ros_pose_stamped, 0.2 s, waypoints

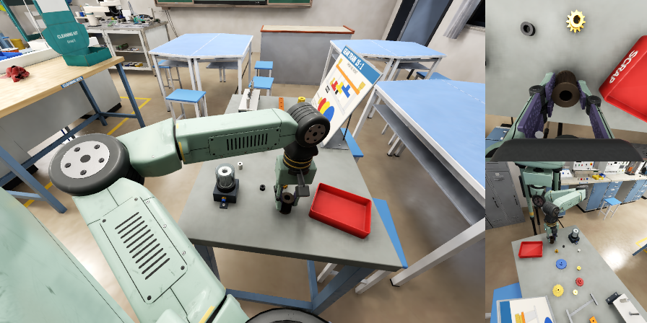R 574 121 48, 0 0 -100, 56 -83 0, 35. Base. Camera 227 46 493, 63 40 -67, 54 -84 0
pose: {position: {x: 0.5736, y: 0.1209, z: 0.0482}, orientation: {x: 0.956, y: 0.293, z: 0.000, w: 0.000}}
gripper: {position: 0.0345}
base: {forward: 0.0000, left: 0.0000, turn_left: 0.000}

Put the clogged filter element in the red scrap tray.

pose: {position: {x: 0.5791, y: 0.1125, z: 0.0882}, orientation: {x: 0.956, y: 0.293, z: 0.000, w: 0.000}}
gripper: {position: 0.0002}
base: {forward: -0.0004, left: 0.0001, turn_left: 0.000}
